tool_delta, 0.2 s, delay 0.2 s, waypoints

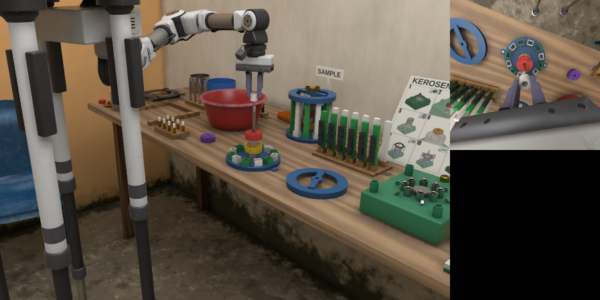R 92 327 1368, 0 100 0, -94 0 35, 21. Base. Camera 558, 0 35 93, 100 0 0

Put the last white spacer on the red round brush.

R500500510499501500479 B499500500
